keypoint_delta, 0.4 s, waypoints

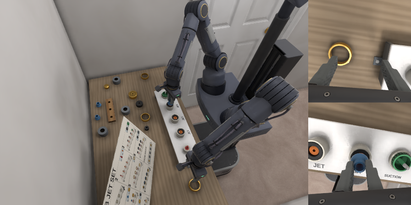R 100 860 674, 0 100 0, -49 0 87, 20. L 178 900 279, -6 100 -1, -28 -1 96, 76. Base. Camera 1812, 0 79 61, 100 0 0

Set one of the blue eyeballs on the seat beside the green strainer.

R500500500490500517509500483 L520551456497500496528499508 B500500500
